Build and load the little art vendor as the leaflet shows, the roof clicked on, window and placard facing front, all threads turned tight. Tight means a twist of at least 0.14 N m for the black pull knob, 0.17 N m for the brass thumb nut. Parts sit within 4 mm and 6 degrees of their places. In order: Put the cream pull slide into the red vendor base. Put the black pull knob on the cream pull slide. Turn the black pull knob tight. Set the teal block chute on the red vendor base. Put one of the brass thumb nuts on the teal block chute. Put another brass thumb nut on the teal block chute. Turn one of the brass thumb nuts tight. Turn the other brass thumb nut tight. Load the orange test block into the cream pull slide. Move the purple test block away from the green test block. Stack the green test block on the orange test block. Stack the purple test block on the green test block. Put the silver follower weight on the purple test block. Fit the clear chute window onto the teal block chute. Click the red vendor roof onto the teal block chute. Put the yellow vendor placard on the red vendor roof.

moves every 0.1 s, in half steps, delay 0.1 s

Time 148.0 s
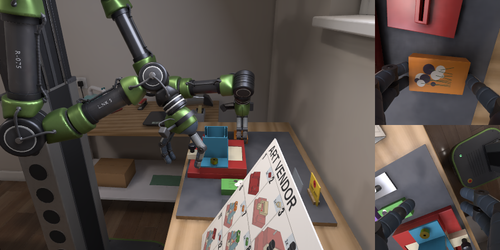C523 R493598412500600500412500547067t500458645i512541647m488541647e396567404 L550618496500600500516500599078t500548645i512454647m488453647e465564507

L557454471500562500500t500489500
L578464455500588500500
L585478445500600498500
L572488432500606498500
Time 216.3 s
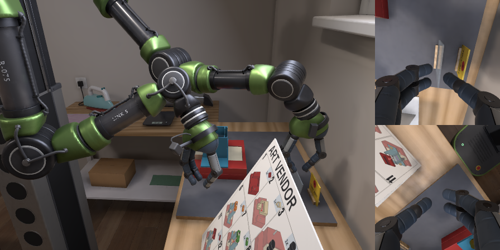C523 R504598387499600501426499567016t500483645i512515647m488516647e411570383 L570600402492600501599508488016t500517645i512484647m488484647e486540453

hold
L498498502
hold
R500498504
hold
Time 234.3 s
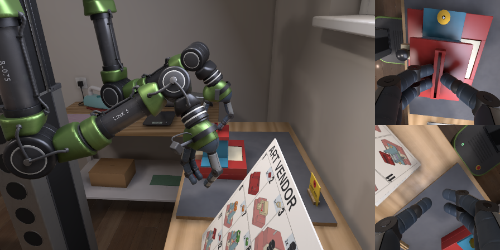C523 R505598388499600501426499567016t500483645i512515647m488516647e412570383 L520591453495600498599505487009t500513644i512487646m488486646e434570491

Lt500496499m500504498
Lt500497500i500504499m500503499
Lt500497499
Lt500498499i500503499m500503499
hold
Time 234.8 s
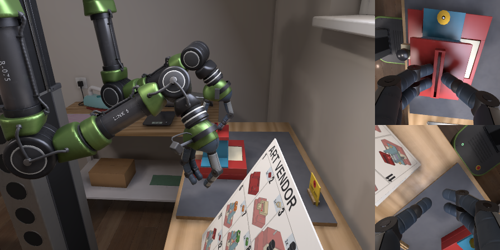C523 R504598388499600501426499567016t500483645i512515647m488516647e412570383 L520590453495600498599504487011t500514645i512486647m488486647e434570491

R500500502 Lt500498499i500502499m500502499
R514500503500496500500 Lt500499500i500501500m500501500
R534498507498492498500 Lt500501500i500499500m500499500
R569496512498484498500 Lt500502500i500498500m500498500
R603494519496476496500 Lt500504500i500497500m500497500
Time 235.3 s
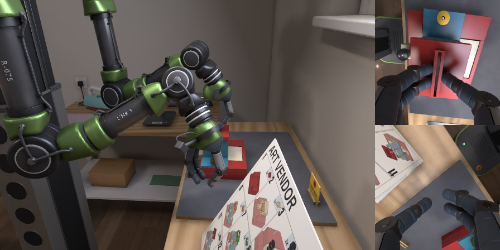C523 R508598388500600500424500565016t500483645i512515647m488516647e414570383 L520590453496600498599504487013t500515645i512485647m488485647e434570491

R630494524497470494500 Lt500505501i500496500m500495500
R642494527497466494500 Lt500506501i500495500m500495500
R648492527497466494500 L496486500
R650492527497466492500 L494470503500498500500
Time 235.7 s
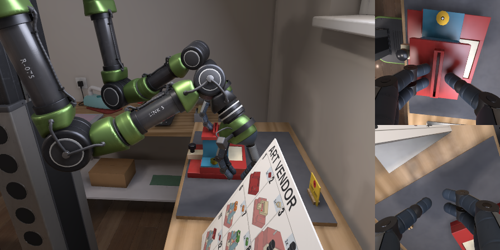C523 R530597392502600498414503551016t500483645i512515647m488516647e430569387 L520590453495600498599504487023t500520645i512481647m488480647e435570491

R650492525497466492500 L488452523500490500500
R648492527499464492500 L481446551500480500500t500501500
R648492527499464490500 L468462586500466498500
R646494527499466490500 L460484613502454498500
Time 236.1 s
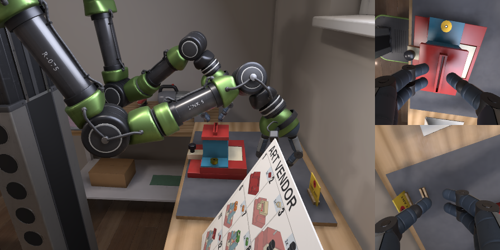C523 R557596397506600497405506532016t500483645i512516647m488516647e451563390 L519582458496600497600504494026t500522646i512479647m488479647e435570490

R632506524499470490500 L452504632502446498500
R611522520501474492500 L450510638504444498500
R569536512501482494500 L450512638504444498500
R534542505 L452512634504444498500
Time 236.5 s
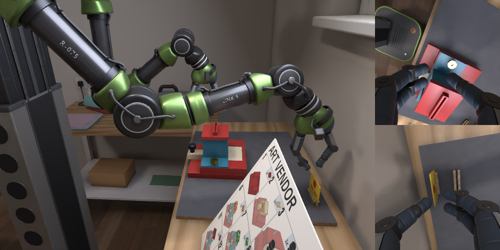C523 R579598401510599498402510515016t500483645i512516647m488516647e469553392 L511583481498600497597503525026t500522646i512479647m488479647e424570495

R506532501 L452512628504446498500
L455512619504450498500
L466508593504462498500
L476506564504474498500
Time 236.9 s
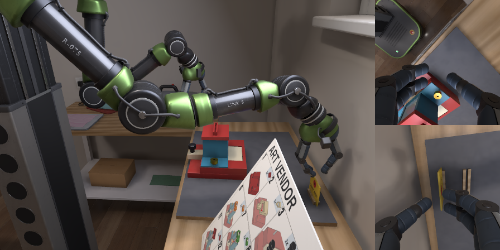C523 R582603401511599499401512512016t500483645i512516647m488516647e472551392 L503585503500600498584501554026t500522646i512479647m488479647e413569493

L489502533504486500500
L495502514502494500500
hold
hold
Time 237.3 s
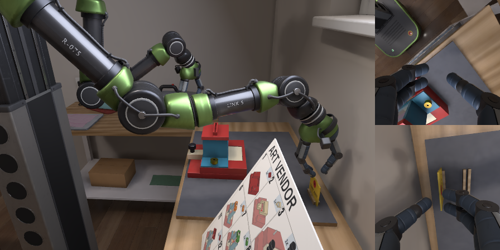C523 R582603401512599499401512512016t500483645i512516647m488516647e472551392 L502585509500600499579501561026t500522646i512479647m488479647e411568491

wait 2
R498498500
R498508500
R498522500
R496538498500502500500
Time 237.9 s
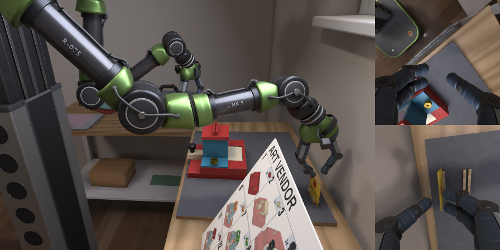C523 R582604401512599499401512512016t500483645i512516647m488516647e472551392 L501586509500600499579501561026t500522646i512479647m488479647e410568491

R494546497 L498498500
R494540497
hold
hold
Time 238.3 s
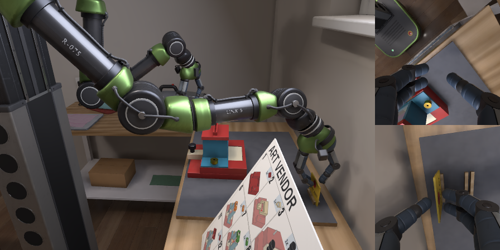C523 R581611401512599499402512513016t500483645i512516647m488516647e472551392 L501585509500600499579501561026t500522646i512479647m488479647e410568491

hold
Rt500505500i500495500m500495500
hold
Rt500505500i500495500m500495500
Rt500505500i500494500m500494500
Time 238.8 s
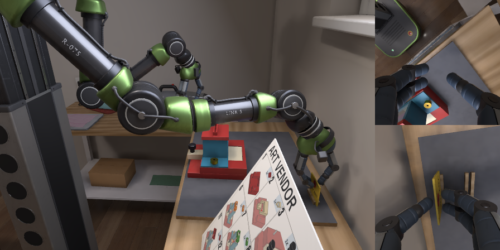C523 R581611401512599498402512513010t500486645i512513647m488513647e472551392 L501585509500600499579501561026t500522646i512479647m488479647e410568491

Rt500505500i500495500m500495500
Rt500505500i500494500m500494500
Rt500501499i500499499m500499499
Rt500510495i500492496m500492496
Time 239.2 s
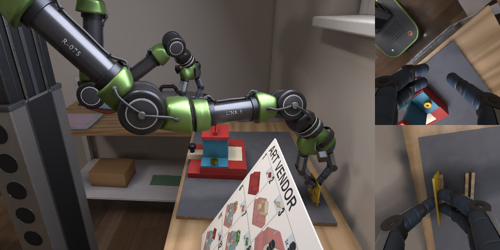C523 R581611401512599498402512513000t500490646i512508647m488508647e472551392 L501585509500600499579501561026t500522646i512479647m488479647e410568491

Rt500520489i500485492m500485492
Rt500525484i500479489m500480489
Rt500524485
Rt500523486m500480490
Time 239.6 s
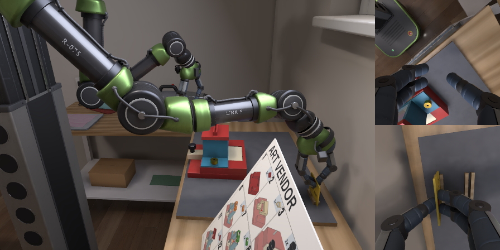C523 R581611401511599498402512513000t500493644i512507646m488507646e472551392 L501585509500600499579501561026t500522646i512479647m488479647e410568491

hold
hold
R500496498
hold
hold
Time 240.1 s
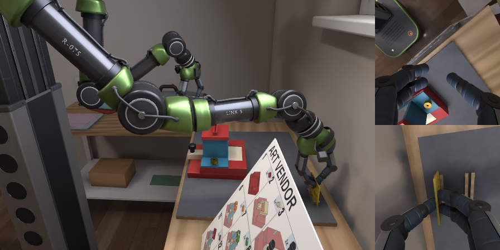C523 R581611401511599499402511513000t500493644i512507646m488507646e472551392 L501585509500600499579501561026t500522646i512479647m488479647e410568491

hold
R498480498
R496462502
R478434516500500500500
R455420536500500502500
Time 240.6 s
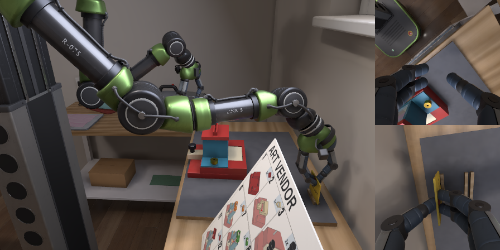C523 R581607401512599499402512513000t500493644i512507646m488507646e471551392 L502585509500600499579501561026t500522646i512479647m488479647e410568491

R424418562501500506500
R403428580501500508500
R390436591501502510500
R387438594501502512500t500521488i500479489m500479489
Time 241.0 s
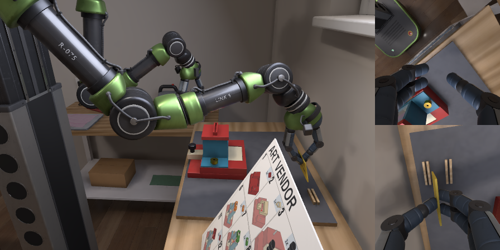C523 R571596410510600499401510513000t500493644i512507646m488507646e465555394 L501585509500600499579501561026t500522646i512479647m488479647e410568491

R387438596501502512500
R387440596501500512500
R385442594501500512500
R385440594503500512500
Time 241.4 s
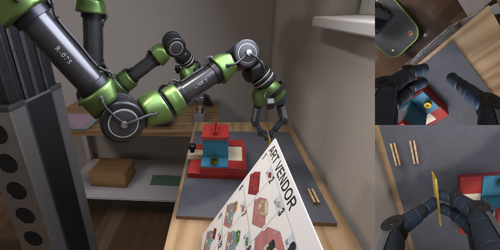C523 R552585426504600499401504514000t500493644i512507646m488507646e457559400 L501585509500600499579501561026t500522646i512479647m488479647e411568491

R385440594503502512500
R385442594503502512500
R392454591501502510500
R405472580501500510500
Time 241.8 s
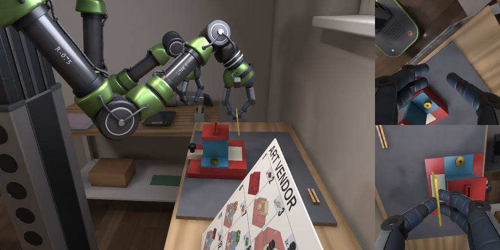C523 R533575443498600501401498515000t500493644i512507646m488507646e451560406 L501585509500600499579501561026t500522646i512479647m488479647e411568491

R435502554
R466524525
R488528505
hold
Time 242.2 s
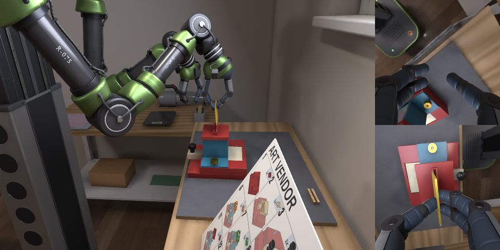C523 R520573454494600501401494515000t500493644i512507646m488507646e448560409 L501585509500600499579501561026t500522646i512479647m488479647e411568491

hold
hold
hold
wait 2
R496500498
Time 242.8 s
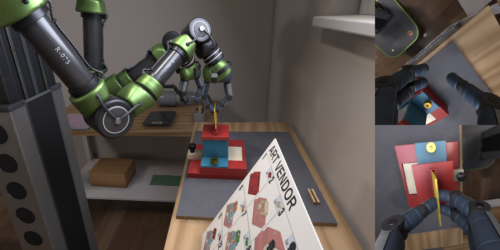C523 R520576453493600501401493515000t500493644i512507646m488507646e447561409 L501585509500600499579501561026t500522646i512479647m488479647e411568491

Ri500478488
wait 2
R500504498506500503500
R502508498512500505500
R502512496512500505500
R500512496510500503500
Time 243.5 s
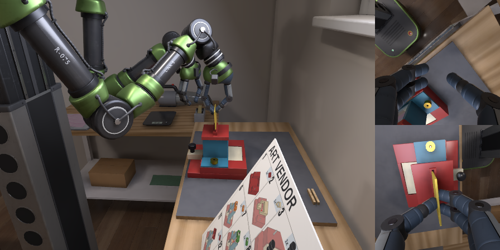C523 R520577454491600505401491514000t500493644i512507646m488507646e447561407 L501585509500600499579501561026t500522646i512479647m488479647e411568491

R498512498
R498508498
R498506500t500520489
R498502498
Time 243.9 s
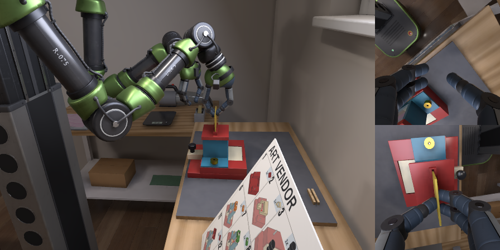C523 R520578453491599508402490514000t500493644i512507646m488507646e446562406 L501585509500600499579501561026t500522646i512479647m488479647e411568491

hold
hold
R498510500
R498516500
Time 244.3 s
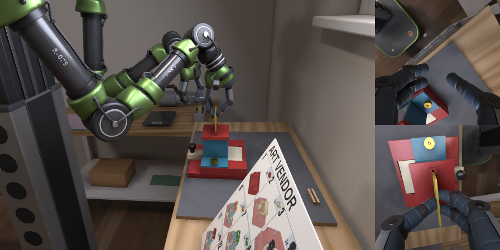C523 R520579453491599508402490514000t500493644i512507646m488507646e446562406 L501585509500600499579501561026t500522646i512479647m488479647e411568491

R496516500
R498514502
R498512504
hold
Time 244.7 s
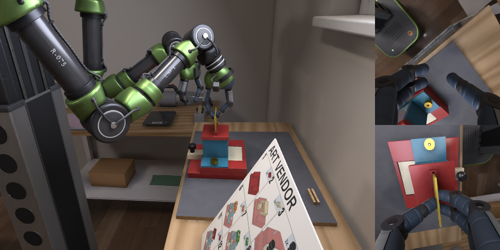C523 R520580453491599508402490514000t500493644i512507646m488507646e446562406 L501585509500600499579500561026t500522646i512479647m488479647e411568491

hold
R498500504
R498490502
R498482500
R498476498
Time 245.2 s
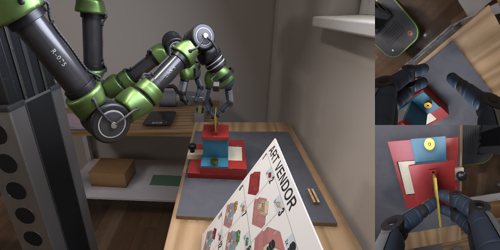C523 R520579453491599508402489514000t500493644i512507646m488507646e446562406 L501585509500600499579501561026t500522646i512479647m488479647e411568491

R496478496500500498500
R496486496
hold
hold
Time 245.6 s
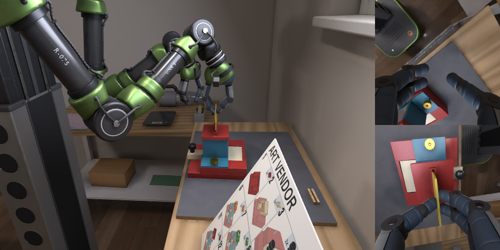C523 R520576453491599508401490514000t500493644i512507646m488507646e447562407 L502585509500600499579501561026t500522646i512479647m488479647e411568491

Rt500520490i500477487
hold
R500500502496500504500
R500502504490500505500
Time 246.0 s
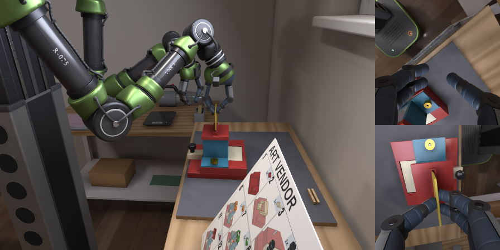C523 R520576453491599508401490514000t500493644i512507646m488507646e447562407 L502585509500600499579501561026t500522646i512479647m488479647e411568491

R499504506485500507500
R497504506485500507500
R498502504490500505500
hold
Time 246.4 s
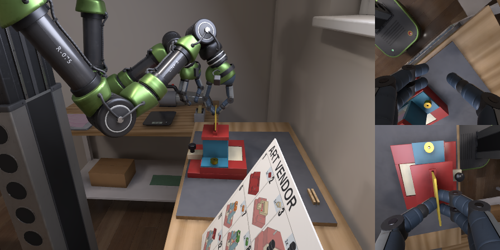C523 R520577454487599500402487515000t500493644i512506646m488507646e450560410 L502585509500600499579501561026t500522646i512479647m488479647e411568491

hold
hold
R496500498500500498500
R496504498500500496500
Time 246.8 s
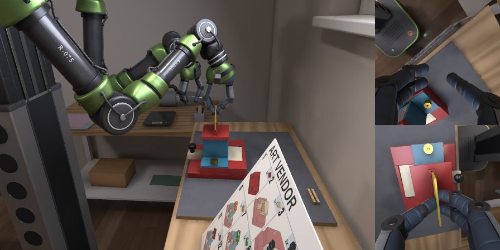C523 R520577454487599499402487515000t500493644i512506646m488507646e450559410 L501585509500600499579501561026t500522646i512479647m488479647e411568491

R496506498
R496508498
R496506498
R498506498
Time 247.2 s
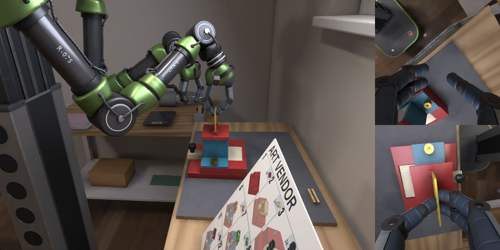C523 R520578454488599499402488515000t500493644i512506646m488507646e449560410 L501585509500600499579501561026t500522646i512479647m488479647e411568491

hold
hold
hold
R496506498
R496512498
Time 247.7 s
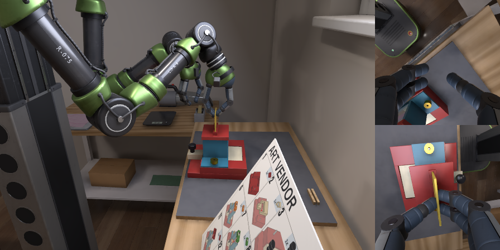C523 R520579454488599499402488515000t500493644i512506646m488507646e448560409 L502585509500600499579501561026t500522646i512479647m488479647e411568491

R496512498
hold
R498502500
hold
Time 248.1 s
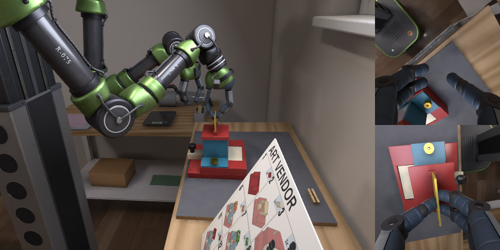C523 R520581454488599499402488515000t500493644i512506646m488507646e448561409 L501585509500600499579501561026t500522646i512479647m488479647e411568491

hold
Rt500515493i500483491m500484492
Rt500505498i500494498m500494498
Rt500499500i500501500m500501500
Rt500498500i500502500m500502500
Rt500497500i500503500m500503500
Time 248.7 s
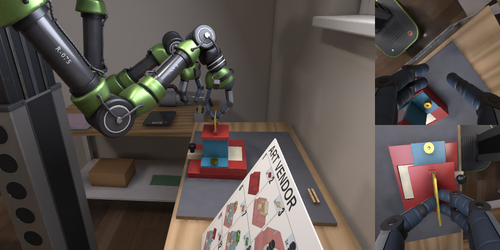C523 R520581454488599499402488515000t500491645i512508647m488508647e448561409 L501585509500600499579501561026t500522646i512479647m488479647e411568491

Rt500496500i500504500m500504500
Rt500493501i500506500m500506500
Rt500495501
hold
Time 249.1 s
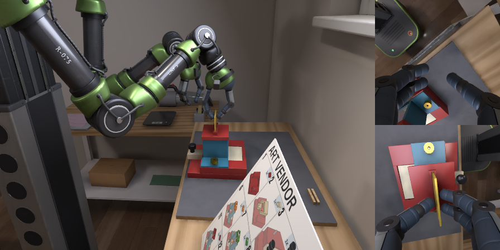C523 R520581454488599499402488515010t500486645i512513647m488513647e448561409 L502585509500600499579501561026t500522646i512479647m488479647e411568491

hold
R498496498t500499500
R498484498
R496468496
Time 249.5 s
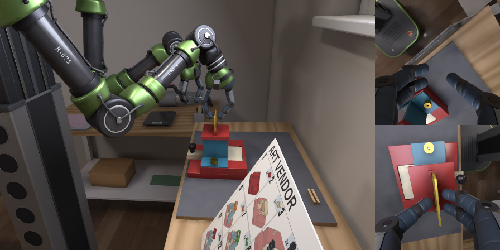C523 R520581454488599499402488515014t500484645i512515647m488515647e448561409 L501585509500600499579501561026t500522646i512479647m488479647e411568491

R495442488500504498500
R491426469500508498500
R482440432500516496500
R471470393500524496500
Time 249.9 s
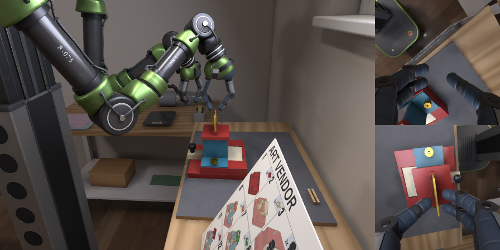C523 R519571451489599500402489518015t500484645i512515647m488515647e450560410 L502585509500600499579501561026t500522646i512479647m488479647e411568491

R466496366501530494500
R463506356501532494500
R463508356499532494500
R462510358497534494500
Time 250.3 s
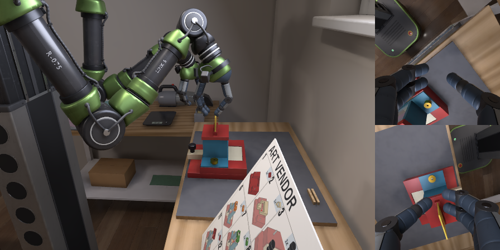C523 R514570429493600502406493534015t500484645i512515647m488515647e443564401 L501585509500600499579501561026t500522646i512479647m488479647e411568491

R464510360497534494500
R464510360497534494500
R466508366497532494500
R467508377496528496500
